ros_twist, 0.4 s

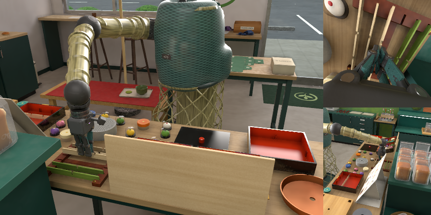R 907 166 889, 0 -1 -100, 92 38 0, 3. Base. Camera 1409 929 1460, -71 -57 -42, -62 78 -1

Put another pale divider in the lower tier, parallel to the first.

twist: {linear: {x: -0.069, y: -0.152, z: 0.076}, angular: {x: 0.01, y: -0.01, z: 0.08}}
gripper: {position: 0.000}
cmd_vel: {linear: {x: 0.000, y: 0.000}, angular: {z: 0.000}}
